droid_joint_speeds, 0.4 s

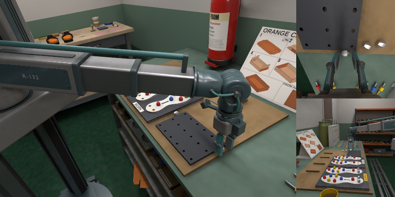R joints -21 81 124 124 0 -81 51, 703 250 39, 0 0 -100, 51 86 0, 37. Torso joints 706. Base. Camera 740 -208 525, -46 70 -54, 87 47 -12

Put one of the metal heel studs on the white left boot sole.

[0.00, -0.02, 0.001, 0.001, 0.00, 0.02, 0.00, 0.61, 0.000, 0.000, 0.000, 0.000]
